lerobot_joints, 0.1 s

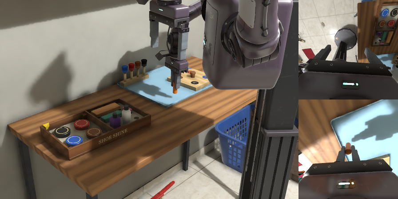R joints 80 122 -113 136 -63 -18 70, 176 -408 72, 1 0 -100, 48 -88 0, 19. L joints 162 43 -106 136 -75 60 -145, 271 130 418, 0 0 -100, 52 -85 0, 110. Torso joints 762. Base. Camera 366 1067 734, -5 -89 -44, -100 5 1
{"right_j1.pos": 80.0, "right_j2.pos": 122.0, "right_j3.pos": -112.8, "right_j4.pos": 136.2, "right_j5.pos": -63.0, "right_j6.pos": -18.2, "right_j7.pos": 70.2, "right_grip.pos": 17, "left_j1.pos": 162.0, "left_j2.pos": 42.9, "left_j3.pos": -106.3, "left_j4.pos": 135.6, "left_j5.pos": -75.3, "left_j6.pos": 60.4, "left_j7.pos": -145.2, "left_grip.pos": 100, "t1.pos": 761.7, "forward.pos": 0.0, "left.pos": 0.0, "turn_left.pos": 0.0}

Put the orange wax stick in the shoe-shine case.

{"right_j1.pos": 81.1, "right_j2.pos": 114.5, "right_j3.pos": -109.4, "right_j4.pos": 139.2, "right_j5.pos": -68.2, "right_j6.pos": -18.1, "right_j7.pos": 82.0, "right_grip.pos": 14, "left_j1.pos": 161.9, "left_j2.pos": 42.7, "left_j3.pos": -106.5, "left_j4.pos": 135.4, "left_j5.pos": -75.3, "left_j6.pos": 60.3, "left_j7.pos": -145.4, "left_grip.pos": 100, "t1.pos": 761.7, "forward.pos": 0.0, "left.pos": 0.0, "turn_left.pos": 0.0}
